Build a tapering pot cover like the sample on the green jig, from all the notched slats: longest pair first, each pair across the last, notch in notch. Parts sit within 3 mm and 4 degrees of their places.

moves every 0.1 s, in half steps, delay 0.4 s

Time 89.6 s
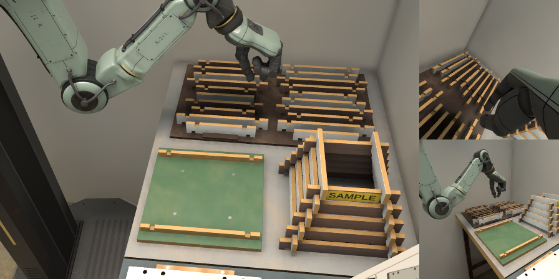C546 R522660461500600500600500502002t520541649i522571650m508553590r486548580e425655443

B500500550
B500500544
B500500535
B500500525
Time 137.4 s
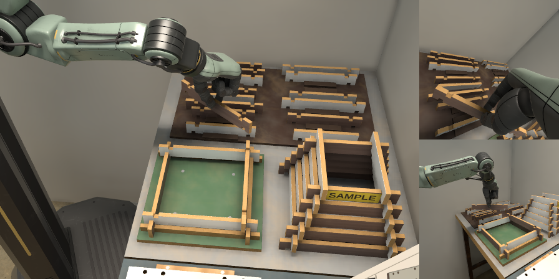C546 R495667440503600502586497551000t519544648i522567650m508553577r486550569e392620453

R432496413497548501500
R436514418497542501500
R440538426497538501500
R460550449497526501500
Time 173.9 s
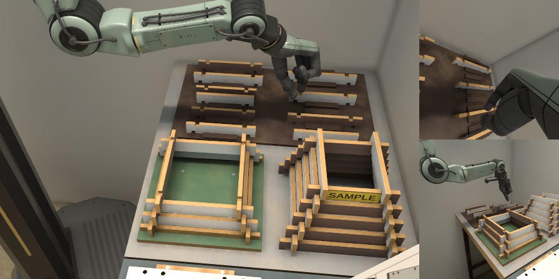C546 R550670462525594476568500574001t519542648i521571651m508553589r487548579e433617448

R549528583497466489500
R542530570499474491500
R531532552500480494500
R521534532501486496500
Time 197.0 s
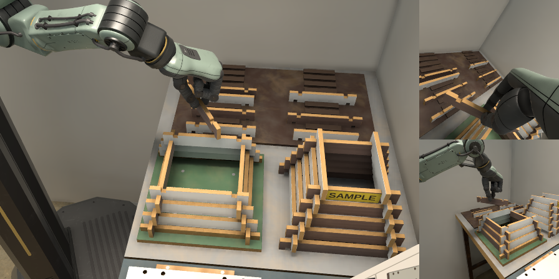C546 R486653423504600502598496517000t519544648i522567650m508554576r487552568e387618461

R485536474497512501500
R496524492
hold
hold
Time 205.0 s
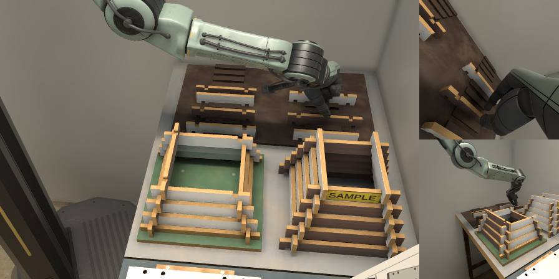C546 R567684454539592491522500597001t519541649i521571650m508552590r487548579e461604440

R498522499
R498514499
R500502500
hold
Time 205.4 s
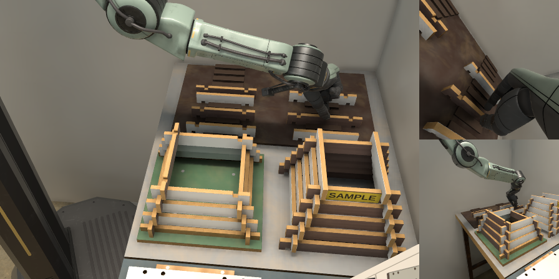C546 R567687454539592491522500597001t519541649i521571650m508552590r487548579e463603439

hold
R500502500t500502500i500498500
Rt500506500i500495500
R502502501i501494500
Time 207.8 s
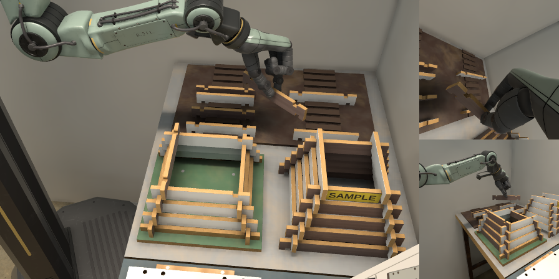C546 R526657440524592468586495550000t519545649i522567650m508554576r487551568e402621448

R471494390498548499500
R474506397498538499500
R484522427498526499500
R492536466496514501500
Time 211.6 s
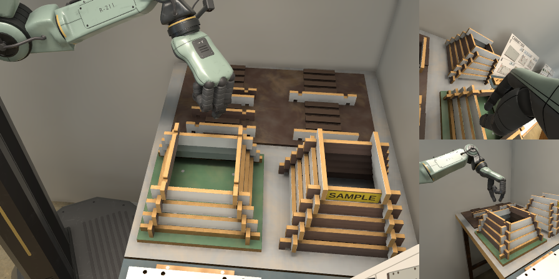C546 R495655426494599489560495420001t519541649i522571650m508550587r487549579e393620447

R510562541506550483500
R507576532506548483500m500501501
R503588522504548482500
R501580515502538486500
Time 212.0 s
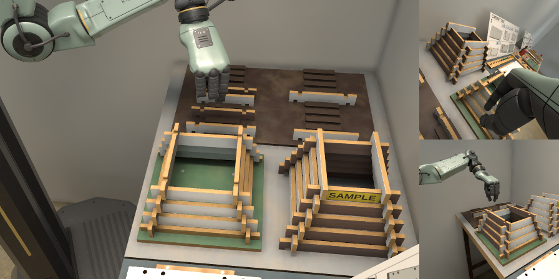C546 R499661442506600498518497402001t519541649i522571650m508552589r487549580e405621447

R500560506501524490500
R499536502501512496500
hold
hold
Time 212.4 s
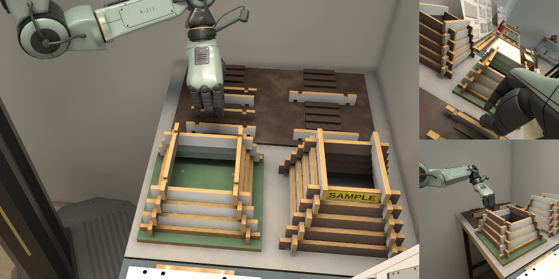C546 R500679447518598496483499401002t519541649i522571650m508552590r487549580e411620449

hold
R500502500
R500512500
R500522500
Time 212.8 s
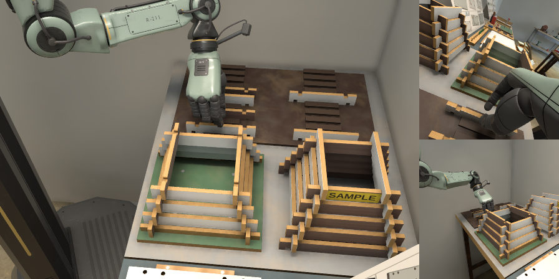C546 R500684447520598495478500403002t519541649i522571650m508552590r487549580e412620450

R498524499
R499522502501500498500
R499514502
R500504500
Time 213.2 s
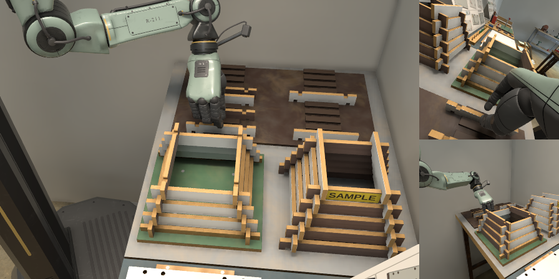C546 R500687447520598495478500402002t519541649i522571650m508552590r487549580e412620450

hold
hold
Rt500502500
R500502500t500506500i500496501
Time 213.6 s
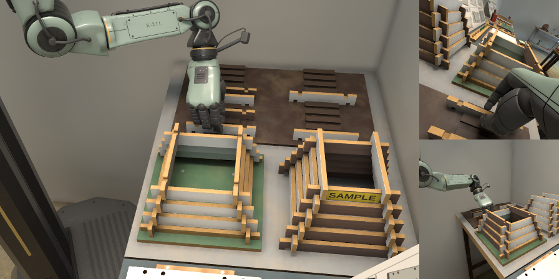C546 R500690447520598496478500403002t519541649i522571650m508552590r487549580e412620450

hold
R500496500t500506500i500495500
R500474500t500503499i501495498
R501446498t501507497i502492497m500500497r500500498
R499418485t501510496i502489496m500499496r500500496
R498402468t501511496
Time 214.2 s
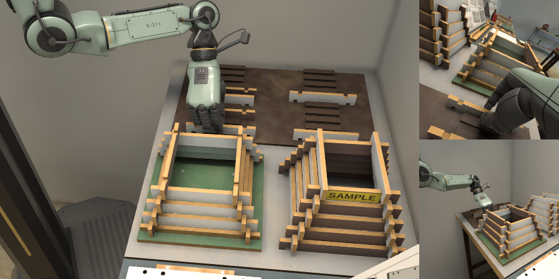C546 R500690447520598496478500402000t519545649i521570651m508552590r487549580e412620450

R496400446498502499500m500500496r500500496
R496406427497502497500i501489497m500500496r500500497
R497420411495500496500m500500496r500500497
R496434396492500498500t502510497i502489496m500500496r500501497
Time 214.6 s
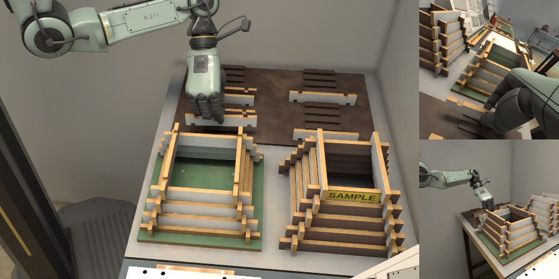C546 R500676445521598496478501402000t519545649i522568650m508552587r487549577e410621449

R495456387
R490474381494500500500m500500496r500501497
R484486381
R476492387m500501497r500501497
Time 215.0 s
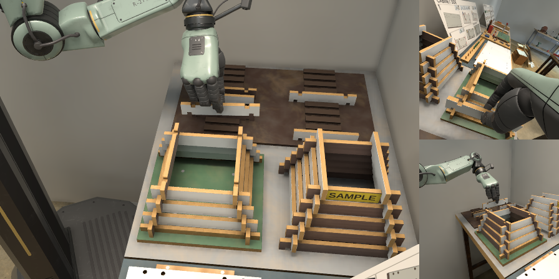C546 R500656428523597494478499402000t519545648i522568651m508552582r487549573e407621448

R465494394497500501500
R456492402499500502500
R463506431501502503500m500501499r500501499
R481530467
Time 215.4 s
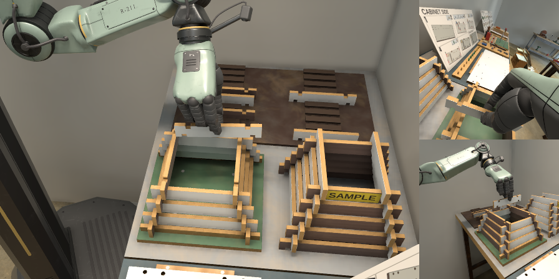C546 R497651402522597493478498402000t519545649i522568650m508552578r487550569e404621448

R495532490497500501500
hold
hold
hold
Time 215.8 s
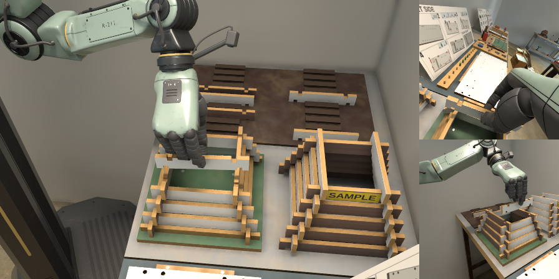C546 R489651384521598495478499402000t519545649i522568650m508554576r487551567e403621448

R500508500500504500500
R500514500499508502500
R502516501
R502518501
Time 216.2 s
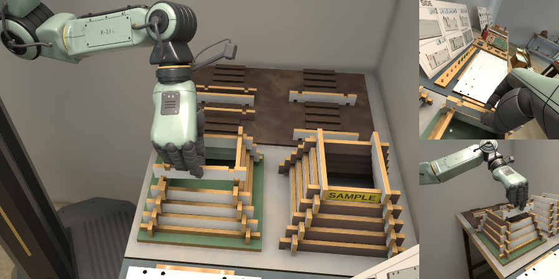C546 R489654384521598494479498402000t519545649i522568650m508554576r487552567e402621449

R498516499
R497516501
R500516500
R500514500
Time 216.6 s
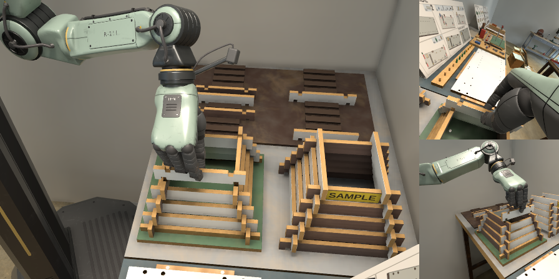C546 R489658384519598493475498403000t519545649i522568650m508554576r487552567e403621448

R500508500
hold
hold
Rt501505499i500495499
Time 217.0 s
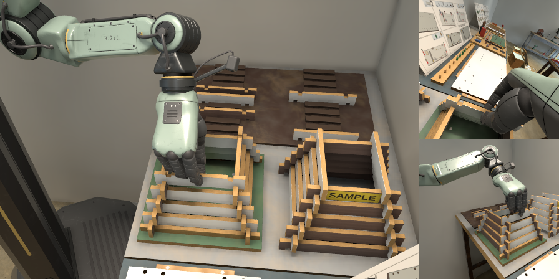C546 R489661384519598493475498403000t519545649i522568650m508554576r487552567e402621449

R500500500t499500500i500499500
Rt500499500i500501500
R500498500
R500480500502498501500t500499500i500501500
R504458506501492503500i500501500
R525446527501476504500t501498500i500502500m500500501r500500501
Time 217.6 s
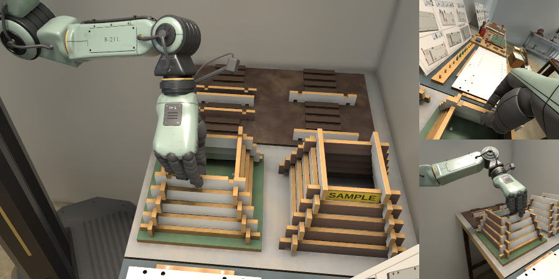C546 R489661384520598493475498403000t519544649i521569651m508554576r487552567e402621449

R549448551501458509500i500501500m500500502r500498506
R563468565502448513500m500499508r500497508
R568492570500444513500m500499505r500497508
R565506567500442513500m500499508r500499506
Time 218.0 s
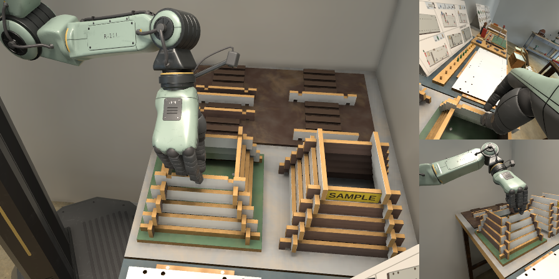C546 R490655385519598494480498402000t519543649i522570651m508554576r487552567e403621448

R560508561498442512500m500500506r500500504
R556510560496442511500m500500506
R555514558496440511500
R556512556494440511500r500500501
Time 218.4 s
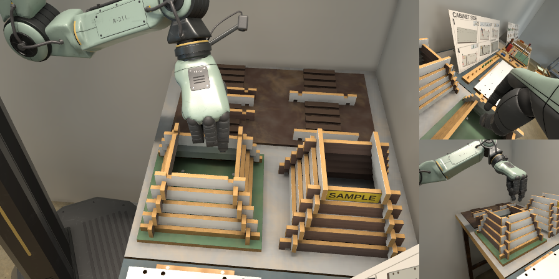C546 R503650400510600500520498402001t520541649i522571651m508553582r487548576e408621447

R554512555493442508500
R551512556491442508500
R550512554492442506500m500500501
R549512556492442506500
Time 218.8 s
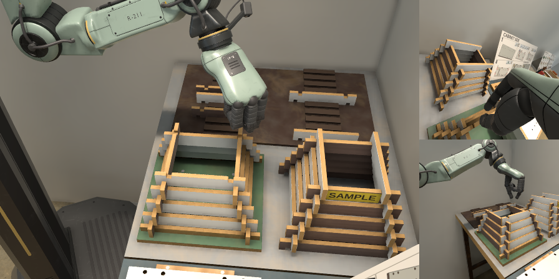C546 R515652413500600498561499421001t520541649i522571651m508553589r487548579e413620446

R547510555491442503500
R547512555489440503500
R547514555487440502500
R547512555488442498500
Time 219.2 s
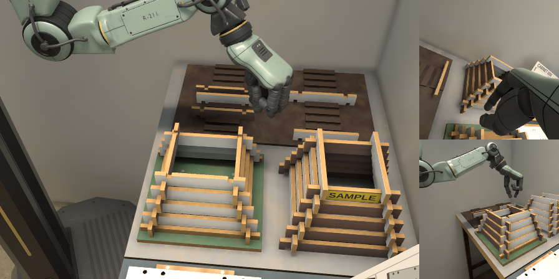C546 R526655425496599489590499456001t520541649i522571651m508553589r487548580e418620447

R547512557490442499500
R547512557490442497500
R547512557489442494500
R546514559489442494500
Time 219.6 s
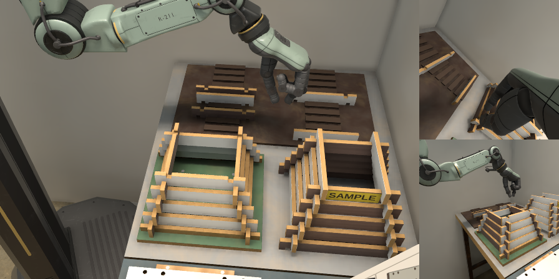C546 R537657437500597478600500500001t520541649i522571651m508553590r487548580e424619447

R547516562490442493500
R549520562490442491500
R549524562492442491500
R549534562495442490500
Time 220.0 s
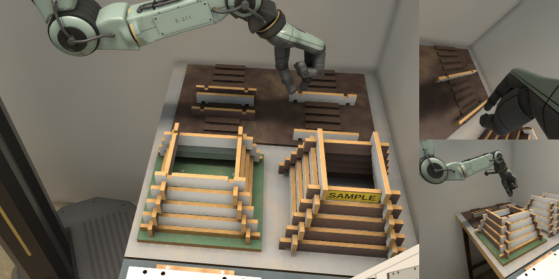C546 R548660450514595471590500543001t520541649i522571651m508553590r487548580e431617448

R548546560495444488500
R539556548497452491500
R527562534499460491500
R519562525499466491500
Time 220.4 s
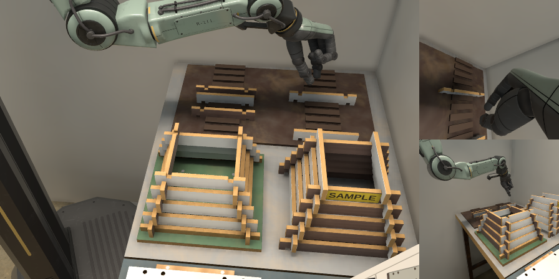C546 R560664464532591474562501578001t520541649i522571651m508553590r487548580e442614449

R510556514500476494500
R503542503501486496500
R499522497501494498500
R498506499500498500500
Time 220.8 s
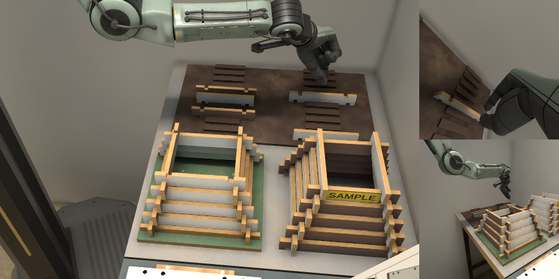C546 R568677475545588484532500595001t520541649i522571651m508553590r487548580e453609449

hold
R500500500
R500504500
R500514500
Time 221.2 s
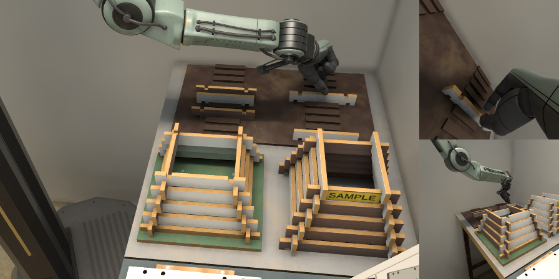C546 R569684476549586489523500597001t520541649i522571651m508553590r487548580e457607449

R498522499
R498524499
R498522499
hold
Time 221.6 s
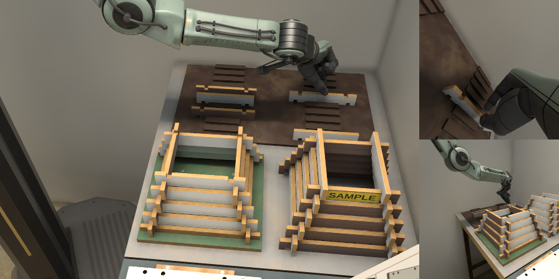C546 R569685476549587489522500597001t520541649i522571651m508553590r487548580e457606449

hold
hold
R500502500t500501500i500498500
Rt499505500i500495500
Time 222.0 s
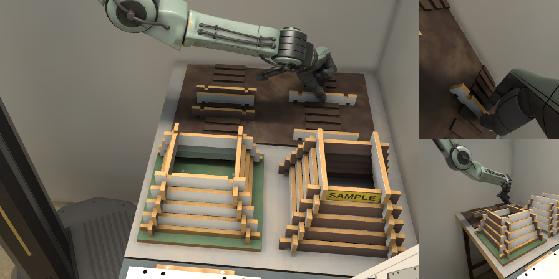C546 R569690476549587489522500597001t520541649i522571651m508553590r487548580e459606449

Ri500494500
R500496500t500503500i500496500
R500478500t501504498i501495498m500500499
R500454500t502508497i502491496m500500496r500500497
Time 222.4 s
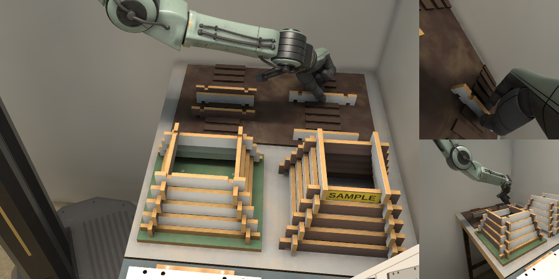C546 R569690476549587489522500597000t520542649i522570651m508553590r487548580e459605449

R497430497t501511496i502489495r500500496
R491416495m500500496
R478416482502498501500m500500496r500500497
R462424469m500500496r500500497
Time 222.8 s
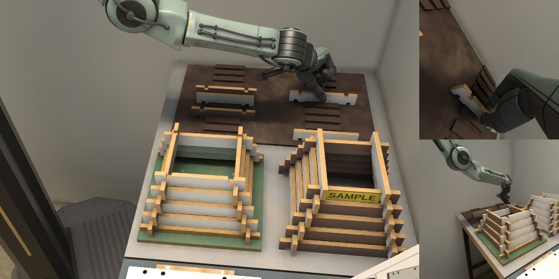C546 R569686476549587489522500597000t519543649i522568651m508553589r487548580e457607449

R448434458502500501500i502489497m500500496r500500497
R431446446503500499500m500500496r500501497
R418458436503498499500m500500496r500501497
R413470430504498501500
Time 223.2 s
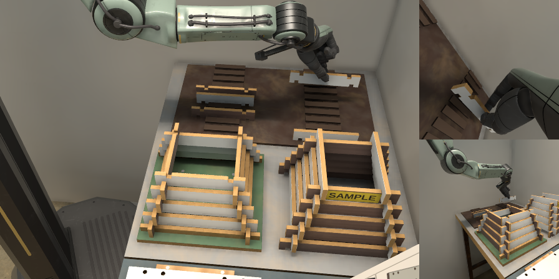C546 R566671474549587490522499598000t519544648i522567650m508553584r487548575e451610448

R411480429t502510497m500501497r500501497
R411484429502498501500
R411484429502498501500
R410484429504498501500r500502499
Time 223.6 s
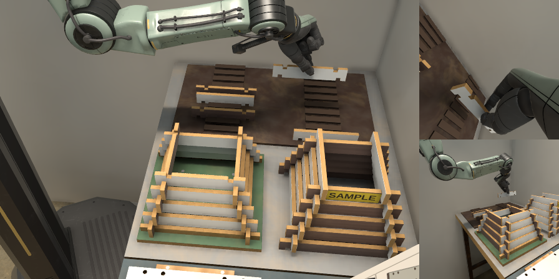C546 R549657461550586492521497598000t519545648i522567651m508553578r487549571e432617444

R408486428
R410486427501498503500
R410486427501498503500
R411488429502500501500
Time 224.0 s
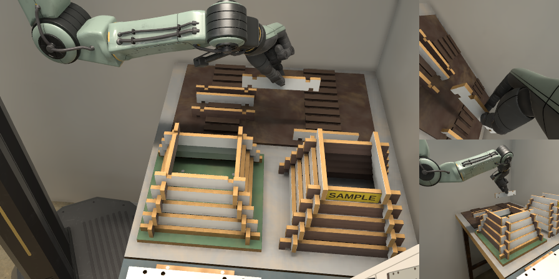C546 R532653447551586495520495598000t520544648i522567651m508554576r487550568e420619443

R413496432501500503500
R416506435501498503500
R433518447
R464530469
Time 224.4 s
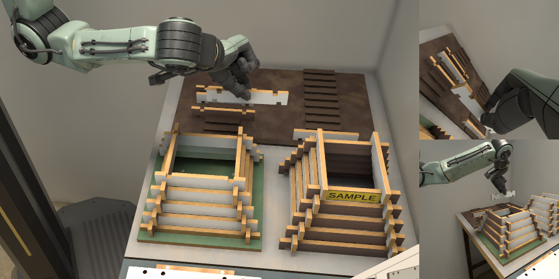C546 R509649429551586498518492598000t520544648i522567651m508554576r487552568e408621445

R489534490
R498520499
hold
hold
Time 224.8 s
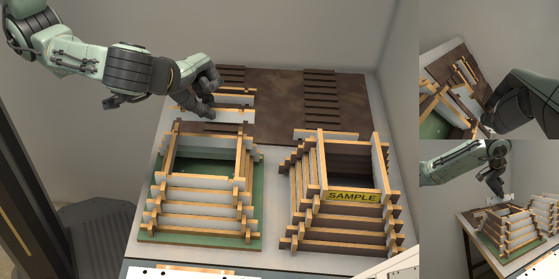C546 R493651416551586499517490598000t520544648i522567651m508554576r487552568e406621447

R498506499503504499500
R498514499503506497500
R499516502
R499516502
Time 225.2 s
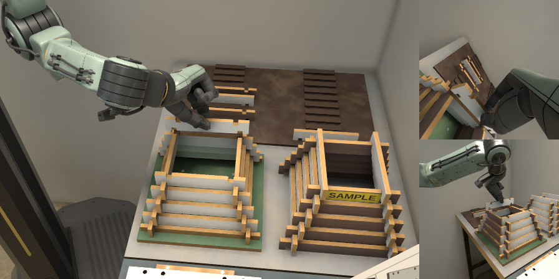C546 R492654416551586499517491598000t520544648i522567651m508554576r487552568e405621447

R500516500
R500516500
R500516500
R500514500
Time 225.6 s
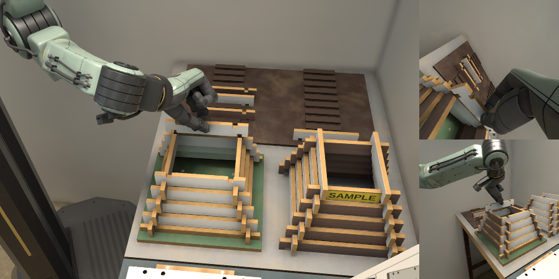C546 R492657416552586499520489597000t520544648i522567651m508554576r487552568e404621449

R500508500
hold
hold
R500502500500500500500t502505499i501495498
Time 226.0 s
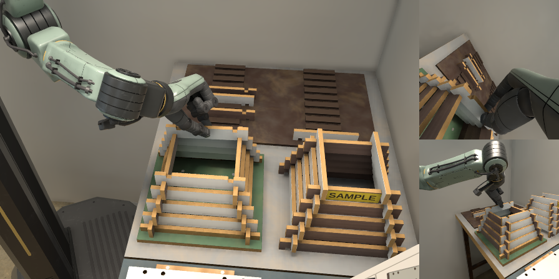C546 R492661416552586499520489597000t520544648i522567651m508554576r487552568e404621449

R500500500t501500500i500499500
Rt500499500i500501500
R500496500
R499478502t500499500i500501500
R501458509499500502500t500499500
R510452541499500508500t500498500i499503500m500500502r500499502
R519460578502500513500t500499500m500501505r500498506
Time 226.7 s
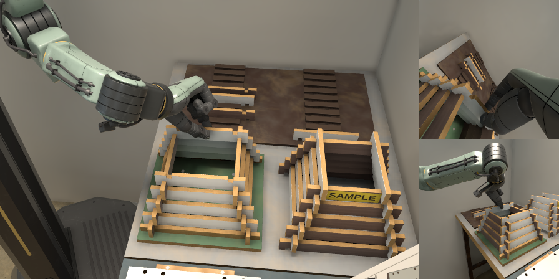C546 R492661416552585499520489597000t519543649i522569651m508554576r487552568e404621449

R522484595501498517500m500499508r500497508
R523506598500498519500m500499504r500498508
R523518598502498520500i500500499m500497506
R524524596504500520500m500498505r500500503
